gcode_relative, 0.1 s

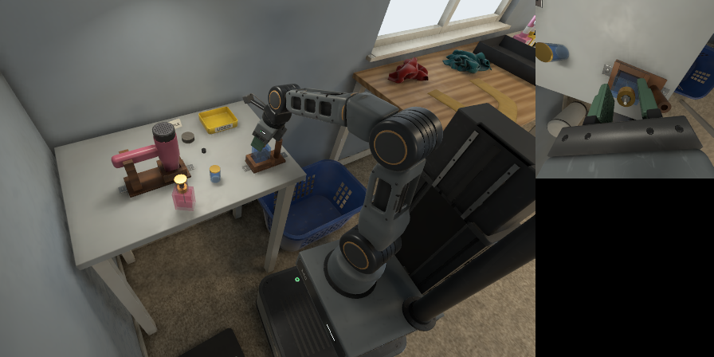R 208 -407 101, 20 -23 -95, -76 -65 -1, 38. Base. Camera 488 230 721, -30 -59 -75, -93 35 9

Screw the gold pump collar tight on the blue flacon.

G91 G1 X-0.5 Y0.4 Z-0.7 A2.8 B2.8 C0.1 S38.4
